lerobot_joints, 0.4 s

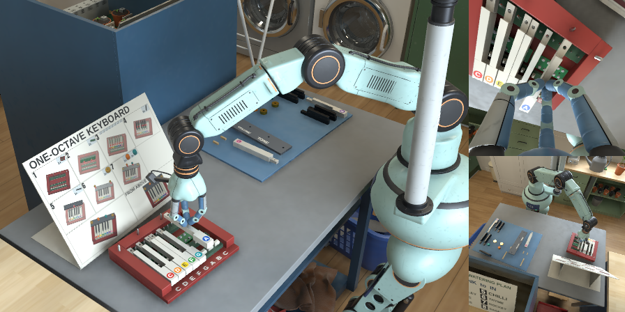R joints -53 57 62 -3 58 150, 389 530 91, 0 2 -100, -10 -99 -2, 1, tips 0 -13 146, 5 3 146, -5 3 146. Torso joints 320. Base. Camera -393 1410 1140, 48 -66 -59, -80 -59 1
{"j1.pos": -53.0, "j2.pos": 56.8, "j3.pos": 61.6, "j4.pos": -2.8, "j5.pos": 58.3, "j6.pos": 150.0, "grip.pos": 1, "thumb_x.pos": 0.0, "thumb_y.pos": -13.0, "thumb_z.pos": 146.0, "index_x.pos": 5.3, "index_y.pos": 3.1, "index_z.pos": 146.3, "middle_x.pos": -5.5, "middle_y.pos": 3.1, "middle_z.pos": 146.1, "t1.pos": 320.4, "forward.pos": 0.0, "left.pos": 0.0, "turn_left.pos": 0.0}

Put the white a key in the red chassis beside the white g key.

{"j1.pos": -53.2, "j2.pos": 58.5, "j3.pos": 60.7, "j4.pos": -2.4, "j5.pos": 57.4, "j6.pos": 150.6, "grip.pos": 1, "thumb_x.pos": 0.0, "thumb_y.pos": -1.5, "thumb_z.pos": 140.3, "index_x.pos": -10.8, "index_y.pos": -5.9, "index_z.pos": 135.1, "middle_x.pos": 9.5, "middle_y.pos": -5.6, "middle_z.pos": 135.1, "t1.pos": 320.4, "forward.pos": 0.0, "left.pos": 0.2, "turn_left.pos": 0.0}
